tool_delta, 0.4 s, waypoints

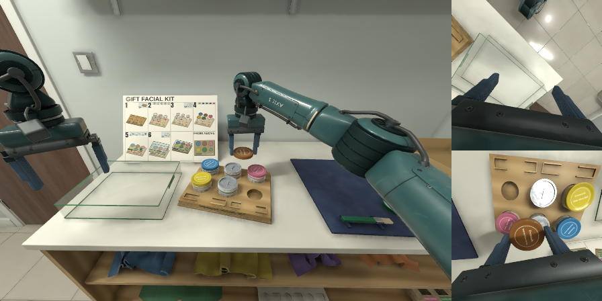R 59 263 461, 0 100 0, -100 0 -8, 69. L -346 223 283, 0 100 0, -87 -1 -49, 110. Base. Camera 397, 0 49 87, 100 0 0

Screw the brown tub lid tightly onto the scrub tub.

R483534515500500475489 L500500500500500500500 B500500500
